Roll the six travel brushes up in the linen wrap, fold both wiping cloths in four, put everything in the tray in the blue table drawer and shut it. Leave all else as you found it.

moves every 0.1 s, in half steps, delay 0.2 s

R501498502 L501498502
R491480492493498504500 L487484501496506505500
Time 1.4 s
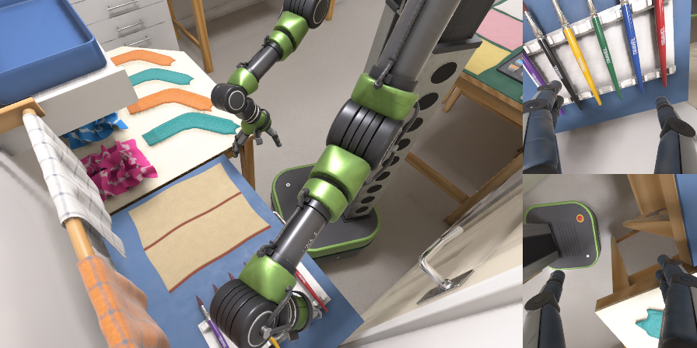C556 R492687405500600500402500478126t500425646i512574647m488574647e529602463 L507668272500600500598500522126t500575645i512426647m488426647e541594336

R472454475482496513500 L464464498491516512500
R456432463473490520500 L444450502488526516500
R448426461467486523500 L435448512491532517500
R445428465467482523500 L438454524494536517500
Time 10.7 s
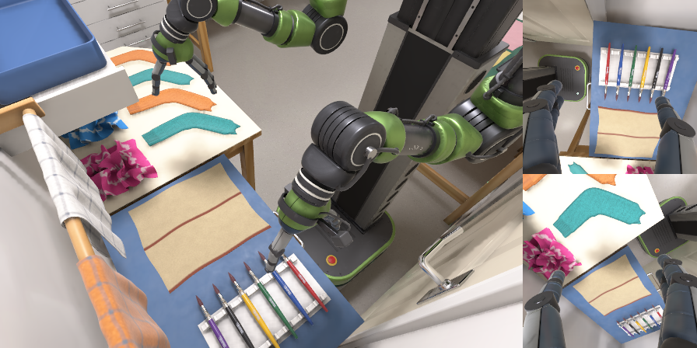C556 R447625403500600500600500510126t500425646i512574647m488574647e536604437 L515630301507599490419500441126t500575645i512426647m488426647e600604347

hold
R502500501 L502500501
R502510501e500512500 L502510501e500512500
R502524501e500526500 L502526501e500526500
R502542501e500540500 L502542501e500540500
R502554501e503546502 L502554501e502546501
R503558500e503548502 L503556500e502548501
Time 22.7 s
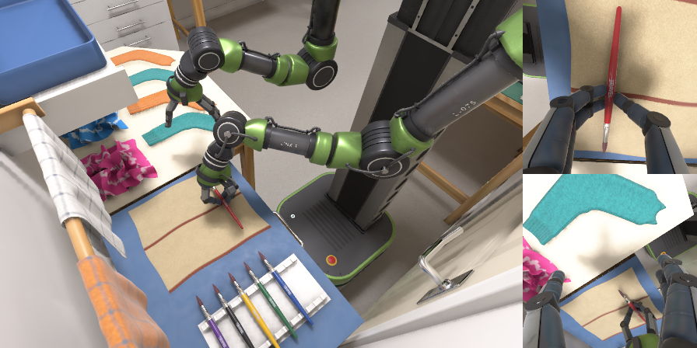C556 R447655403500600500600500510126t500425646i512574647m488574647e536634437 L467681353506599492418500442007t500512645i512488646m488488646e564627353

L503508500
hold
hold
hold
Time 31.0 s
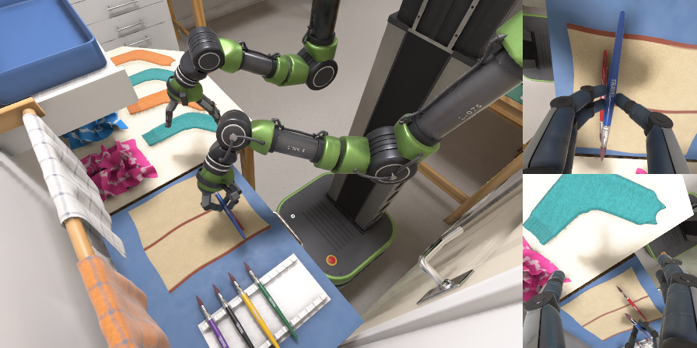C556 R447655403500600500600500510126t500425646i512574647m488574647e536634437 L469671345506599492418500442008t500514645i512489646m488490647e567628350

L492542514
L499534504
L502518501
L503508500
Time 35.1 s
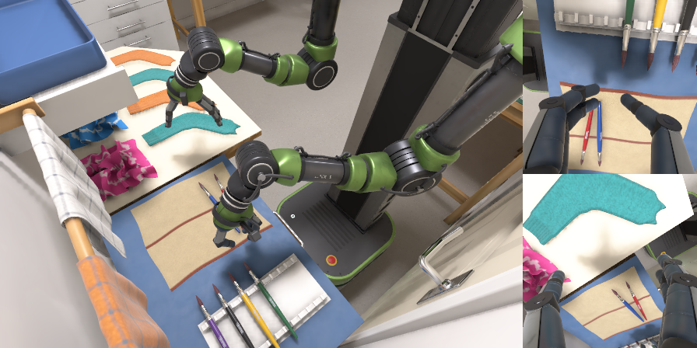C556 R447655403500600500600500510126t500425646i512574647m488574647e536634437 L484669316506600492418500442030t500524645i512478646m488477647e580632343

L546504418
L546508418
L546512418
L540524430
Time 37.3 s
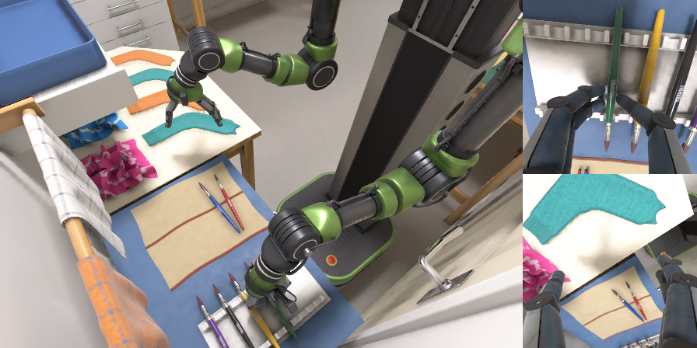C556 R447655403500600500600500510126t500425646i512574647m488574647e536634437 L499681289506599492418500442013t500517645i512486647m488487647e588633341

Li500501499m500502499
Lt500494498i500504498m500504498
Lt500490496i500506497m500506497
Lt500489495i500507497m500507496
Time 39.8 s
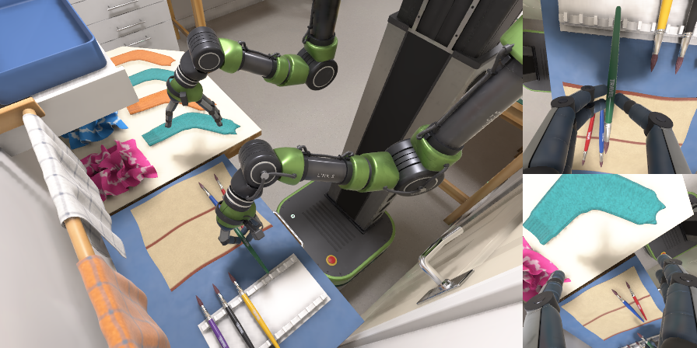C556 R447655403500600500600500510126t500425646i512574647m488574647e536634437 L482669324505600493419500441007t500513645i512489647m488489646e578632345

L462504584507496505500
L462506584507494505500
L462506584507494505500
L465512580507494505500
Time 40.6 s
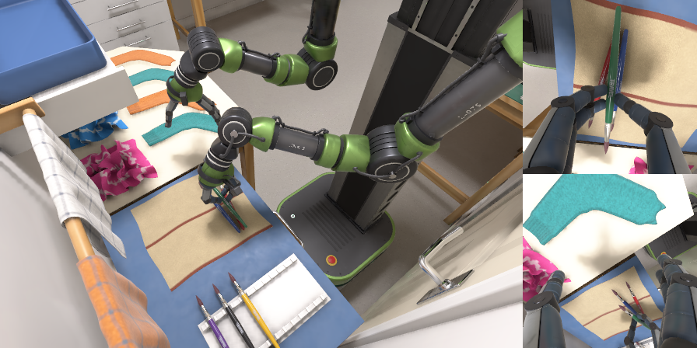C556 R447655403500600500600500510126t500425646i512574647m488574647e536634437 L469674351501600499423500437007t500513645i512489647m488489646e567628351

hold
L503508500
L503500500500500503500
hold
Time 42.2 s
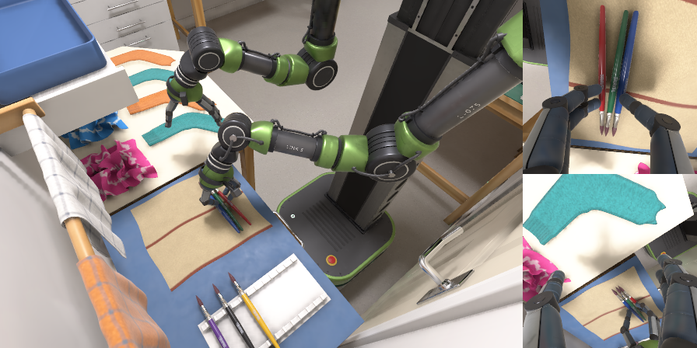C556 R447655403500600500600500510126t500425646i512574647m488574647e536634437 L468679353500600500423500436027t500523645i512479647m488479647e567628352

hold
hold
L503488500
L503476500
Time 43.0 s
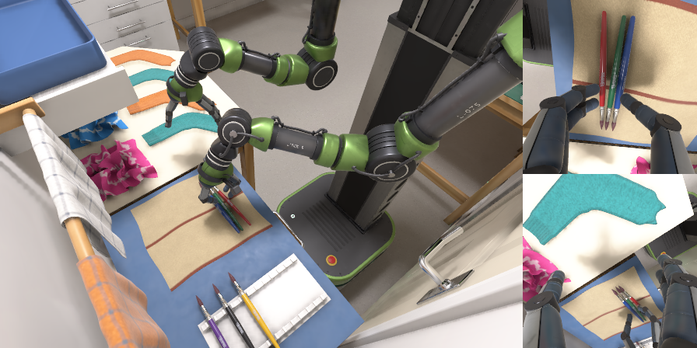C556 R447655403500600500600500510126t500425646i512574647m488574647e536634437 L468674353499600500423500437029t500523645i512478647m488477647e567628352

L528486412492504494500
L529494408492506494500
L530498406493506495500
L530498406493506495500
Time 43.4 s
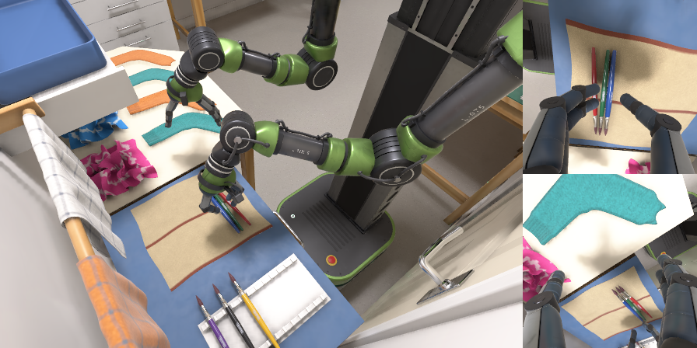C556 R447655403500600500600500510126t500425646i512574647m488574647e536634437 L472669341502600496421500438029t500523645i512478647m488477647e569629349

L530500406493504495500
L530500406493504495500
L532502407495502497500
L532502407497502498500
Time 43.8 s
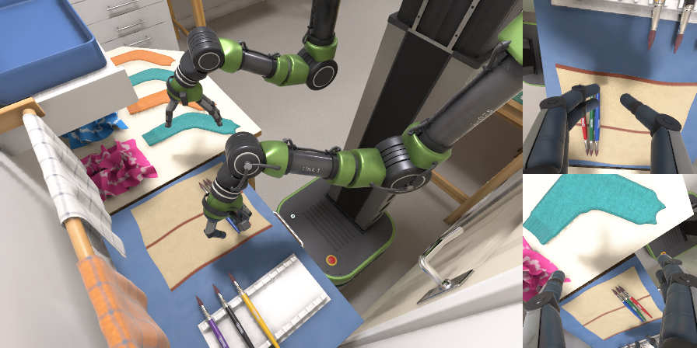C556 R447655403500600500600500510126t500425646i512574647m488574647e536634437 L477669323505600493419500441029t500523645i512478647m488477647e572630345

L530502406
L530502406
L532504407
L532506407
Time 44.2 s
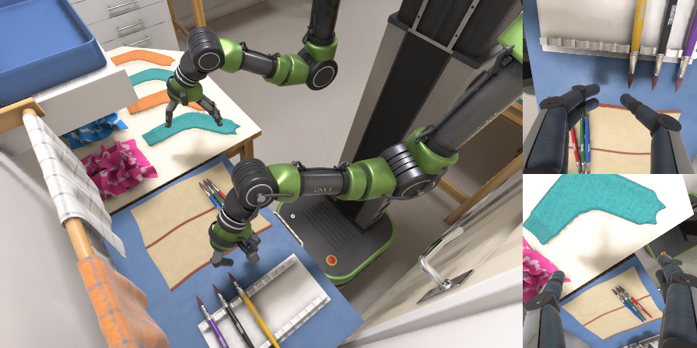C556 R447655403500600500600500510126t500425646i512574647m488574647e536634437 L482670306507599491419500442029t500523645i512478647m488477647e575631342

L532510407
L528516412497500500500
L522532435
L515544462
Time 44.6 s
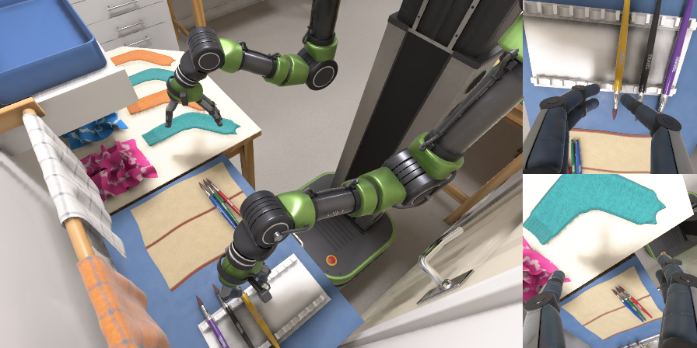C556 R447655403500600500600500510126t500425646i512574647m488574647e536634437 L488671289507599491419500442029t500523645i512478647m488477647e577631338

L509546484
L503536495
L503520500
L502508501500500500500
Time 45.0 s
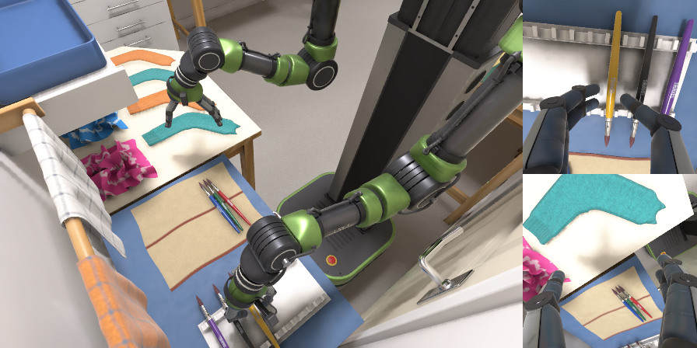C556 R447655403500600500600500510126t500425646i512574647m488574647e536634437 L490679282507599490419500442029t500523645i512478647m488477647e578631336

hold
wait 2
Lt500496501i500506500m500506500
hold
Lt500495500m500506500
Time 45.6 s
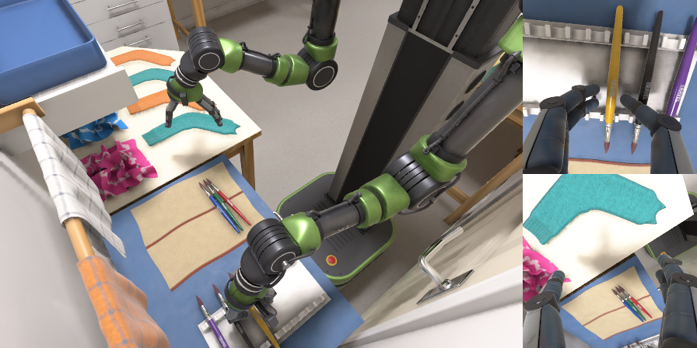C556 R447655403500600500600500510126t500425646i512574647m488574647e536634437 L490681282507599490419500442029t500523645i512478647m488477647e578631336

Lt500494500i500506500m500506500
Lt500494500i500506500m500506500
Lt500494500i500506500m500506500
Lt500494500i500506500m500506500
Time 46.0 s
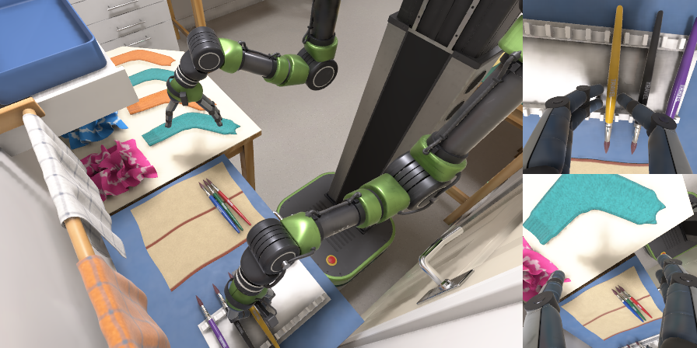C556 R447655403500600500600500510126t500425646i512574647m488574647e536634437 L490681282507599490419500442017t500518646i512484647m488484647e578631336

Lt500497499i500503499m500503499
Lt500493496i500505497m500505497
Lt500489495i500508496m500508496
Lt500488495i500509496m500509496
hold
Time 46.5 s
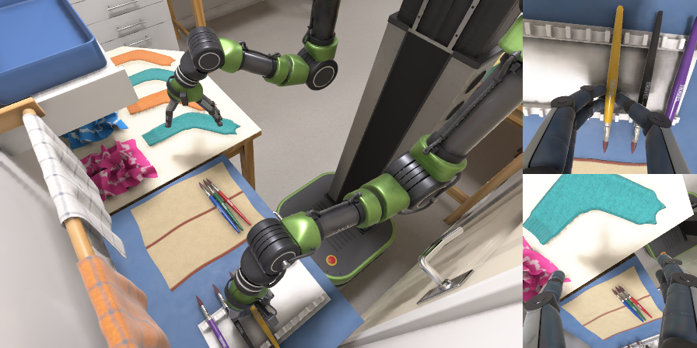C556 R447655403500600500600500510126t500425646i512574647m488574647e536634437 L490681282507599490419500442010t500515646i512487647m488488647e578631336

hold
L502488501
L502476501
L500458503
L497448510
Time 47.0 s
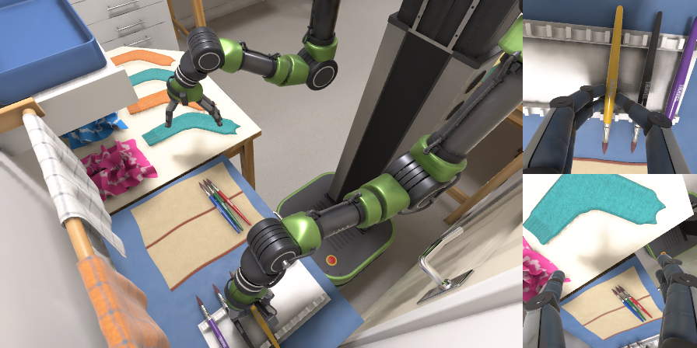C556 R447655403500600500600500510126t500425646i512574647m488574647e536634437 L490679282507599490419500442009t500514645i512488647m488488647e578631336

L487450535
L476462561
L468478580
L465488588
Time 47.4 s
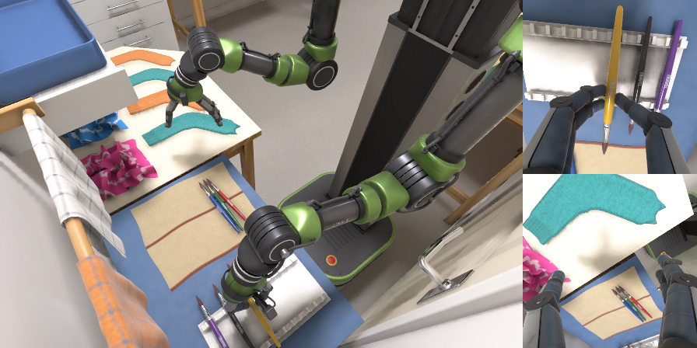C556 R447655403500600500600500510126t500425646i512574647m488574647e536634437 L488671288507599490419500442009t500513645i512488647m488488647e577631337

L465494588
L465496588
L465498588503500500500
L465498588
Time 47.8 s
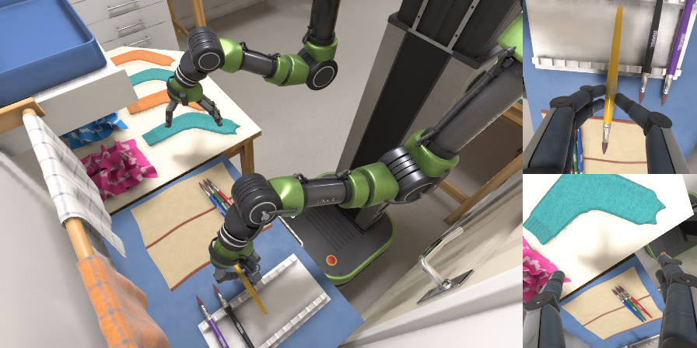C556 R447655403500600500600500510126t500425646i512574647m488574647e536634437 L482669301507599490419500442009t500513645i512488647m488488647e575631339

L465500588507500497500
L465500588510502497500
L465502588512502497500
L466504586513502495500
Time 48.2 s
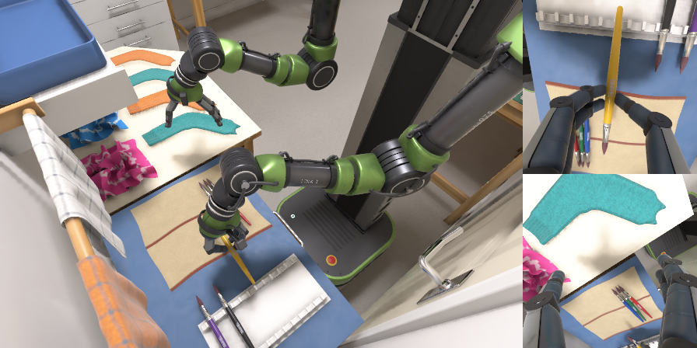C556 R447655403500600500600500510126t500425646i512574647m488574647e536634437 L474669319508599493418503442009t500513645i512488647m488488647e568629343

L466504586515502496500
L466504586516502494500
L466508586516502494500
L466512582515502496500
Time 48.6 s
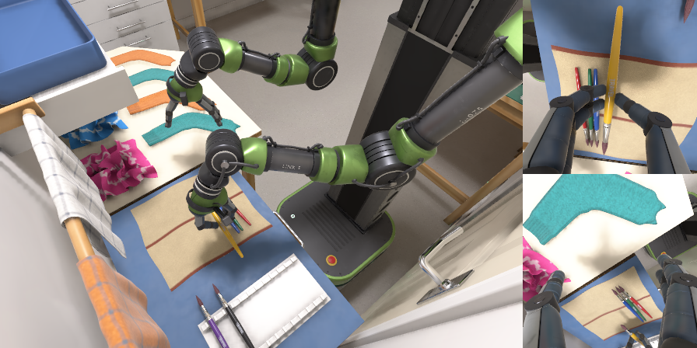C556 R447655403500600500600500510126t500425646i512574647m488574647e536634437 L468670333511599500418509444009t500513645i512488647m488488647e563627345

L474526565512500497500
L484536543508500499500
L495538521
L500532507
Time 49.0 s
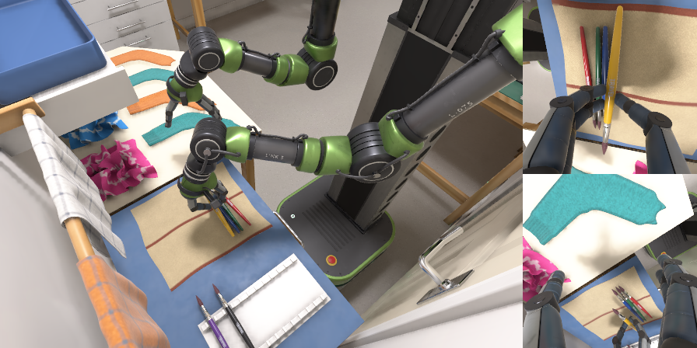C556 R447655403500600500600500510126t500425646i512574647m488574647e536634437 L462674347514599509418516445009t500513645i512488647m488488647e556623348

L502518501502500501500
hold
hold
hold
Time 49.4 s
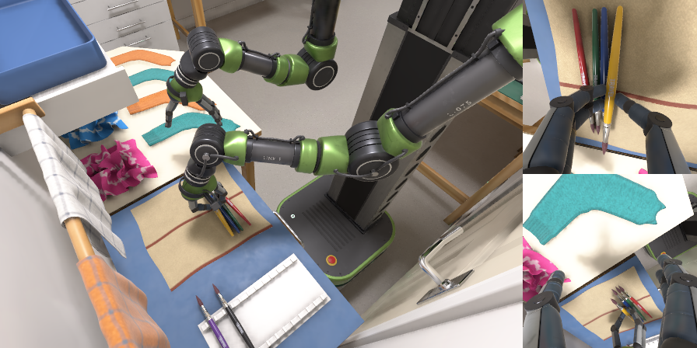C556 R447655403500600500600500510126t500425646i512574647m488574647e536634437 L461679349514598510418517446009t500513645i512488647m488488647e555623349

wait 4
Lt500495498i500505498m500505498
Lt500501500i500501500m500501500
Lt500502500i500498500m500498500
Lt500502500i500497500m500497500
Lt500503500i500496500m500496500
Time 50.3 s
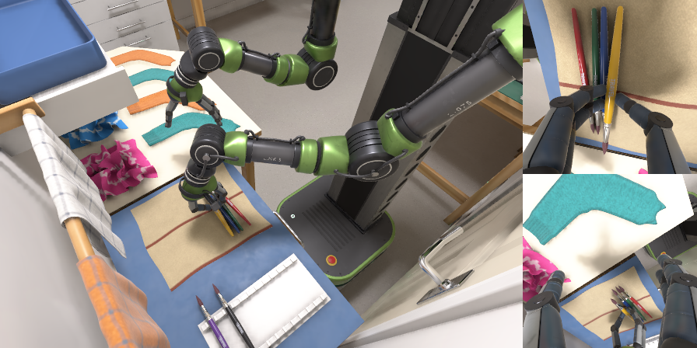C556 R447655403500600500600500510126t500425646i512574647m488574647e536634437 L461679349514598510418517446011t500515646i512487647m488487647e555623349

Lt500507500i500492500m500492500
Lt500507500i500492500m500492500
hold
Lm500497500
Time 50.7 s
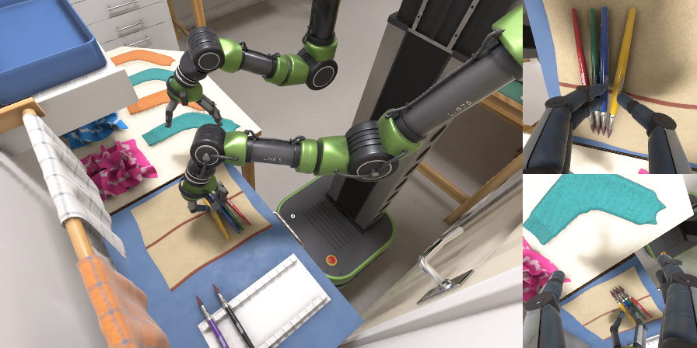C556 R447655403500600500600500510126t500425646i512574647m488574647e536634437 L461679349514598510418517446022t500520646i512482647m488482647e555623349

Li500499500
hold
hold
L501488498
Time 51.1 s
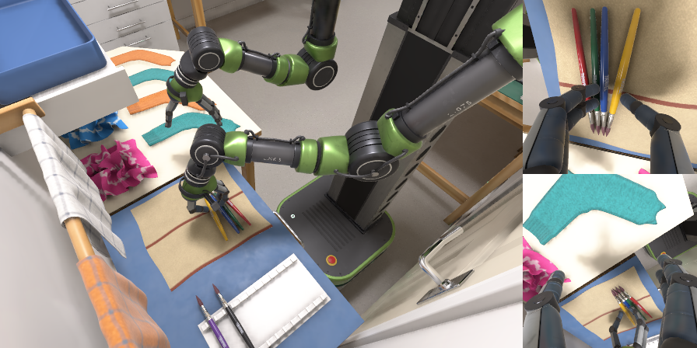C556 R447655403500600500600500510126t500425646i512574647m488574647e536634437 L461679349514598510418517446029t500524646i512477647m488477647e555623349

L502476497
L505458493
L506448485497500500500
L513454458492500501500
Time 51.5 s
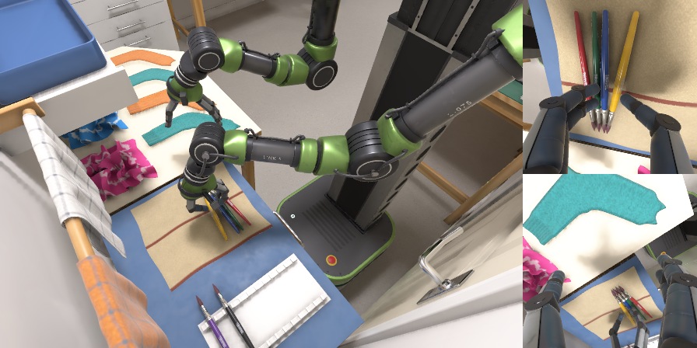C556 R447655403500600500600500510126t500425646i512574647m488574647e536634437 L461677348514598510418517446030t500524646i512477647m488477647e555623349

L520468431486498502500
L527484411485498504500
L529492405482498504500
L529496405482498504500
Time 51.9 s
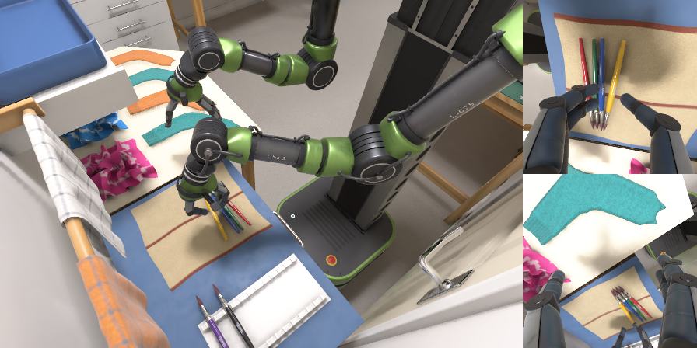C556 R447655403500600500600500510126t500425646i512574647m488574647e536634437 L464669340513599505418513444030t500524646i512477647m488477647e556624347

L529498405482498504500
L527500407483500503500
L529500405486500502500
L527500404489500502500
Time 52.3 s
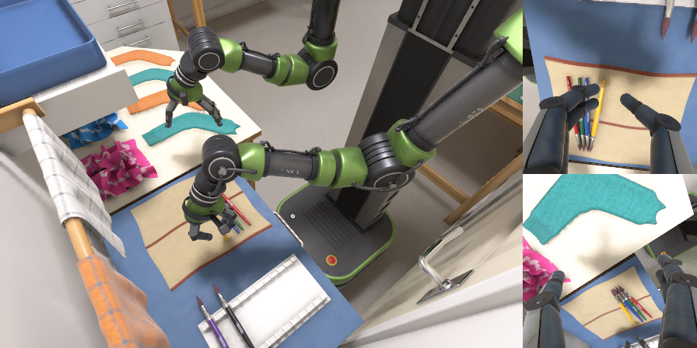C556 R447655403500600500600500510126t500425646i512574647m488574647e536634437 L469669320510599493418504442030t500524646i512477647m488477647e563627343

L527502404492498501500
L527504404
L527502404
L527502404
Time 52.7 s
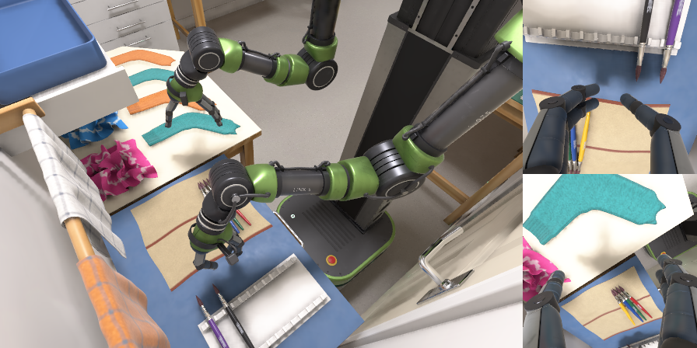C556 R447655403500600500600500510126t500425646i512574647m488574647e536634437 L474670303509599488419501442030t500524646i512477647m488477647e566628339

L527504404
L526508405
L525516410499500502500
L520532433
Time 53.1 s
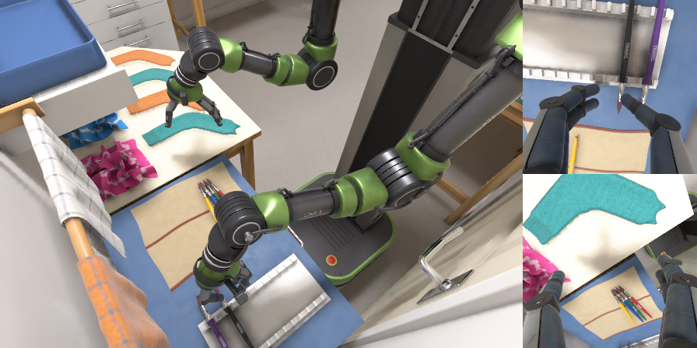C556 R447655403500600500600500510126t500425646i512574647m488574647e536634437 L478670287509599488419501442030t500524646i512477647m488477647e567628335

L513546460
L507546483
L503536495
L503520500
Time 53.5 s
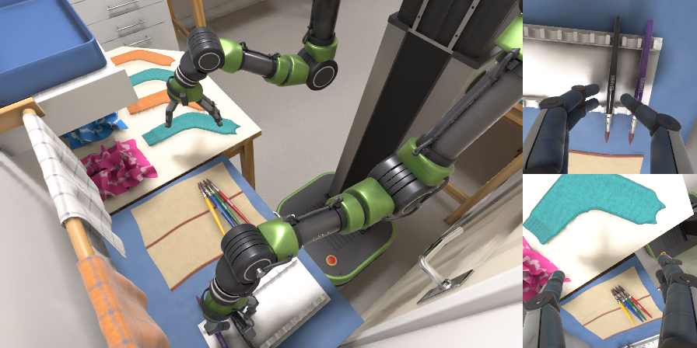C556 R447655403500600500600500510126t500425646i512574647m488574647e536634437 L481677276509599488419500442030t500524646i512477647m488477647e567627331

hold
hold
hold
Lt500495500i500505500m500505500
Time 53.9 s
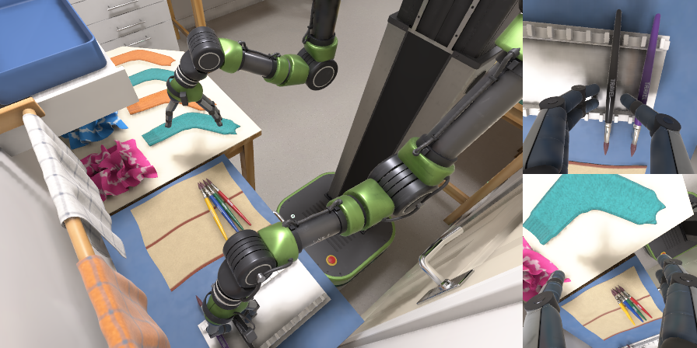C556 R447655403500600500600500510126t500425646i512574647m488574647e536634437 L481680275509599488419500442030t500524646i512477647m488477647e568627331

Li500506500m500506500
Lt500495500
Lt500494500i500506500m500506500
Lt500495500i500506500m500506500
Lt500494500i500506500m500506500
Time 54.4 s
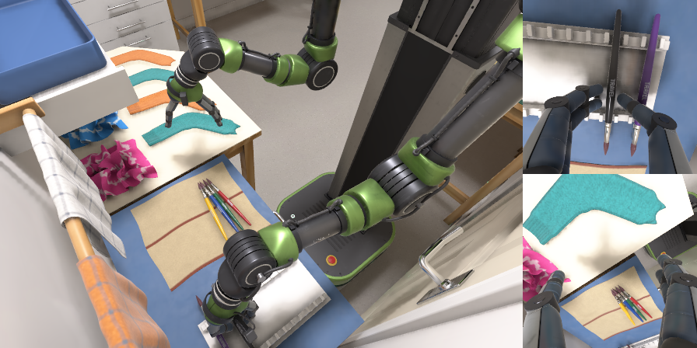C556 R447655403500600500600500510126t500425646i512574647m488574647e536634437 L481680275509599487419500442019t500519646i512483647m488483647e568627331

Lt500494500i500506500m500506500
Lt500499499i500502499m500502499
Lt500495498i500504498m500504498
Lt500491496i500507497m500507497
Lt500488495i500509497m500509497
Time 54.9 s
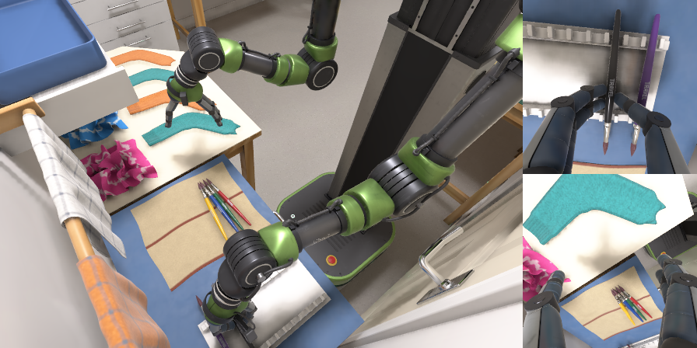C556 R447655403500600500600500510126t500425646i512574647m488574647e536634437 L481680275509599487419500442010t500514646i512487647m488488647e568627331

hold
Li500509496m500509496
hold
hold
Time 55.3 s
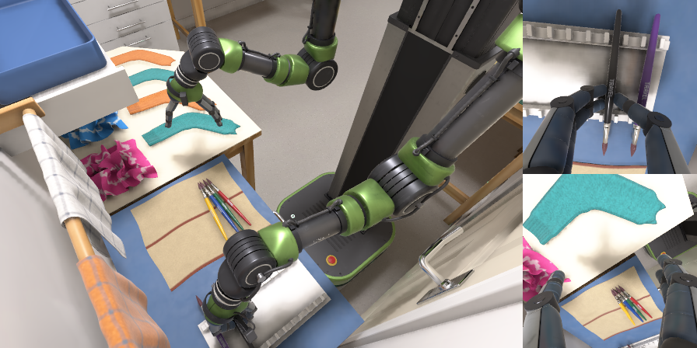C556 R447655403500600500600500510126t500425646i512574647m488574647e536634437 L481680275509599487419500442008t500513645i512488647m488488647e568627331

L502490501
L502478501
L500460503
L501450508
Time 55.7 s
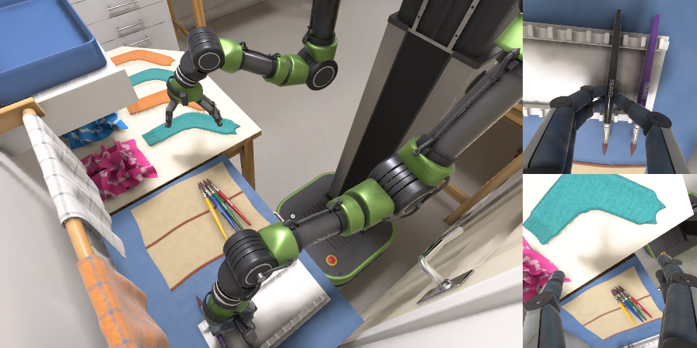C556 R447655403500600500600500510126t500425646i512574647m488574647e536634437 L481680275509599487419500442008t500513645i512488647m488488647e568627331

L494452533
L488462558
L483476579
L481486585
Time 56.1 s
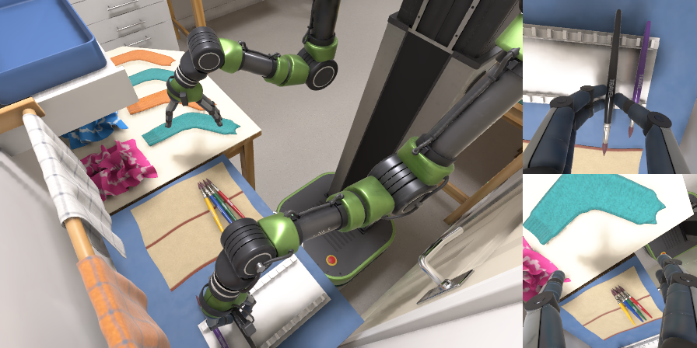C556 R447655403500600500600500510126t500425646i512574647m488574647e536634437 L480672279509599487419500442008t500513645i512488647m488488647e568627332

L479494588
L479496588
L480496587
L480498587
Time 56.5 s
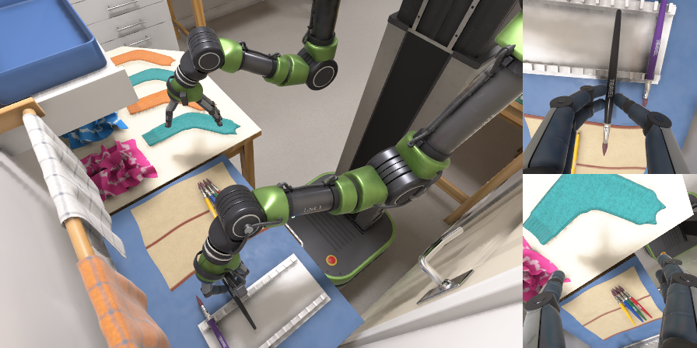C556 R447655403500600500600500510126t500425646i512574647m488574647e536634437 L476669296509599487419500442008t500513645i512488647m488488647e567628337

L480498587503502502500
L482500588
L482500588505500503500
L482502588507500505500
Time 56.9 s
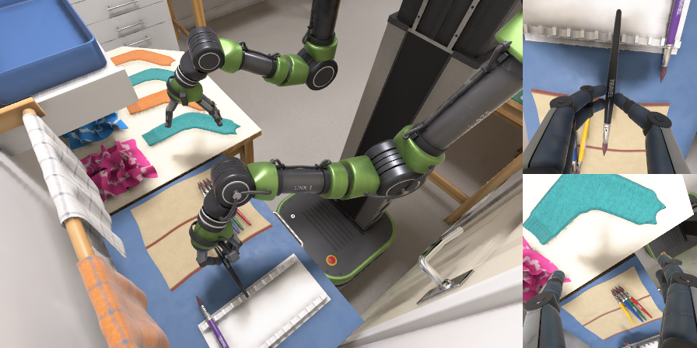C556 R447655403500600500600500510126t500425646i512574647m488574647e536634437 L472669310508599488418500442008t500513645i512488647m488488647e566628341

L480502587509500504500
L482504588509502504500
L480504587510502507500
L483506586510502507500
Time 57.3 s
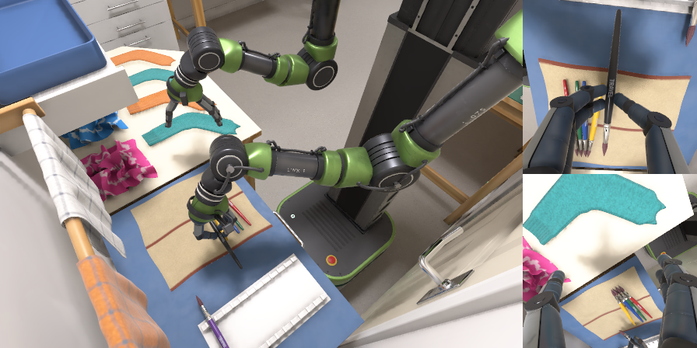C556 R447655403500600500600500510126t500425646i512574647m488574647e536634437 L468670326506599492418500442008t500513645i512488647m488488647e565628345

L481508585510502507500
L484512582508502506500
L488524565507500505500
L493532544505500503500
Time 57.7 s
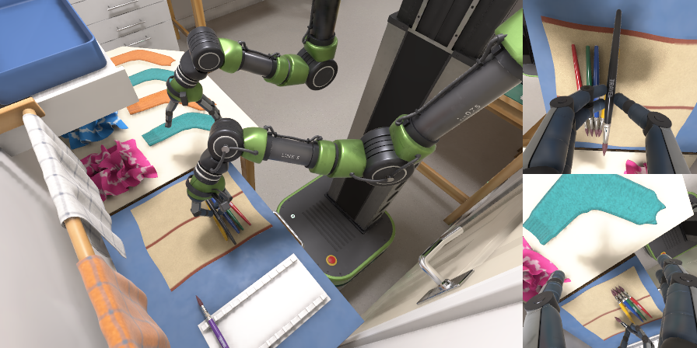C556 R447655403500600500600500510126t500425646i512574647m488574647e536634437 L464671342502600497418500443008t500513645i512488647m488488647e564627348

L498536520
L500530507
L502518501502500501500
L503506500
